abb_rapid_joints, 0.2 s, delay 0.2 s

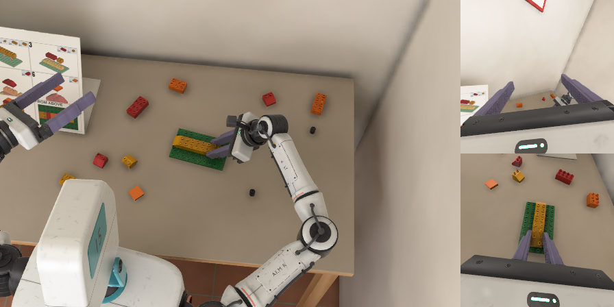R joints 90 40 -88 76 -60 70 -57, 559 -109 29, 1 60 -80, 100 -2 0, 30. L joints 70 51 -5 135 -108 83 60, 438 183 409, 86 -51 -7, -44 -80 41, 128. Torso joints 203. Base. Camera -165 -304 1520, 43 9 -90, 24 -97 2
T_ROB_R: MoveAbsJ [90.1,39.6,-88.3,75.8,-60.2,70.1,-57.5], vmax, fine, tool0;
T_ROB_R: g_MoveTo 30.2;
T_ROB_L: MoveAbsJ [69.9,50.7,-4.9,134.9,-108.3,82.6,59.6], vmax, fine, tool0;
T_ROB_L: g_MoveTo 128.0;
Set_torso [203.1];
Set_base [0.0,0.0,0.0];

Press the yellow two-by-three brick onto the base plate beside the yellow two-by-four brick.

T_ROB_R: MoveAbsJ [90.1,39.3,-88.5,75.5,-60.2,70.7,-57.7], vmax, fine, tool0;
T_ROB_R: g_MoveTo 42.2;
